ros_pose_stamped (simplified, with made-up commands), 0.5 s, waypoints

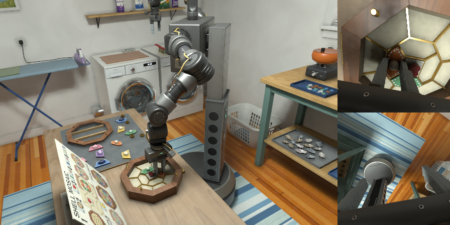R 453 -358 456, 0 0 -100, 0 -100 0, 110. L -6 701 43, 2 1 -100, 65 76 2, 24. Base. Camera -385 1465 763, 35 -82 -46, -93 -37 -5
right_pose: {position: {x: 0.4532, y: -0.3584, z: 0.4560}, orientation: {x: -1.000, y: 0.000, z: 0.000, w: 0.000}}
right_gripper: {position: 0.1100}
left_pose: {position: {x: -0.0062, y: 0.7006, z: 0.0429}, orientation: {x: 0.349, y: 0.937, z: 0.006, w: 0.006}}
left_gripper: {position: 0.0242}
base: {forward: 0.0000, left: 0.0000, turn_left: 0.000}

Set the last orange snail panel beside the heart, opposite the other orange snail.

right_pose: {position: {x: 0.4533, y: -0.3583, z: 0.4560}, orientation: {x: -1.000, y: 0.000, z: 0.000, w: 0.000}}
left_pose: {position: {x: -0.0063, y: 0.6999, z: 0.0645}, orientation: {x: 0.345, y: 0.939, z: 0.007, w: 0.006}}
left_gripper: {position: 0.0328}
base: {forward: 0.0001, left: 0.0000, turn_left: 0.000}
